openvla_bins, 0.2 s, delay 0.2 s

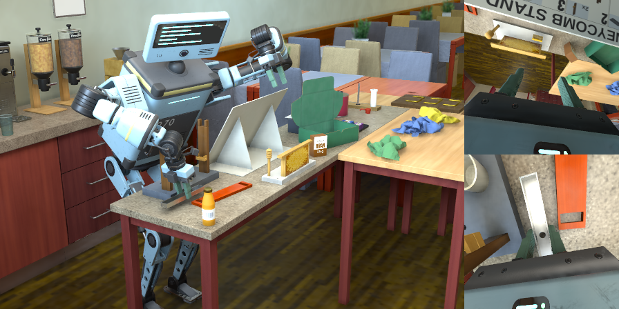R -169 139 2063, 17 84 51, 81 17 -56, 29. L 193 -294 2390, 36 93 6, 55 -27 79, 69. Base. Camera 791, -1 -95 -31

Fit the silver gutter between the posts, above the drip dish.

128 124 127 128 128 128 57 128 128 128 128 128 128 161 128 128 128
